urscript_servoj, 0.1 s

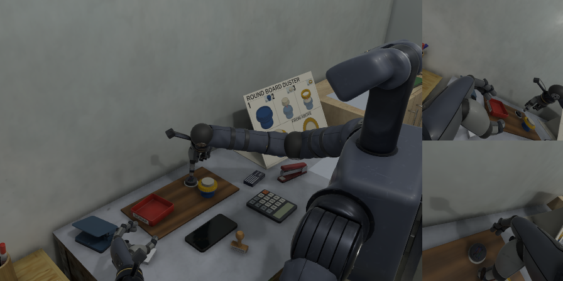R joints 52 26 -50 79 14 -99 97, 656 -260 846, 13 6 -99, 44 -90 0, 76, tips 15 1 124, 24 93 126, 6 93 126, -10 40 66, -21 39 59. L joints 5 32 -4 101 105 -43 6, 531 172 925, 7 -97 -21, -98 -3 -19, 50, tips 15 -15 124, 24 -79 125, 6 -79 125, -10 -41 66, -21 -39 59. Torso joints 662. Camera -24 788 1678, 43 -75 -50, -86 -51 1
servoj([0.9146, 0.4534, -0.8721, 1.3809, 0.2431, -1.7345, 1.6921]) # right
rq_move(52) # right
set_thumb([0.015, 0.001, 0.124]) # right
set_index([0.024, 0.093, 0.126]) # right
set_middle([0.006, 0.093, 0.126]) # right
set_ring([-0.010, 0.040, 0.066]) # right
set_little([-0.021, 0.039, 0.059]) # right
servoj([0.0819, 0.5605, -0.0635, 1.7635, 1.8261, -0.7516, 0.0982]) # left
rq_move(123) # left
set_thumb([0.015, -0.015, 0.124]) # left
set_index([0.024, -0.079, 0.125]) # left
set_middle([0.006, -0.079, 0.125]) # left
set_ring([-0.010, -0.041, 0.066]) # left
set_little([-0.021, -0.039, 0.059]) # left
set_torso([0.662])

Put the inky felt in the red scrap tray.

servoj([0.9111, 0.4520, -0.8741, 1.3710, 0.2396, -1.7219, 1.6911]) # right
rq_move(68) # right
set_thumb([0.015, 0.006, 0.125]) # right
set_index([0.024, 0.090, 0.126]) # right
set_middle([0.006, 0.089, 0.126]) # right
set_ring([-0.010, 0.040, 0.065]) # right
set_little([-0.021, 0.040, 0.059]) # right
set_thumb([0.015, -0.014, 0.124]) # left
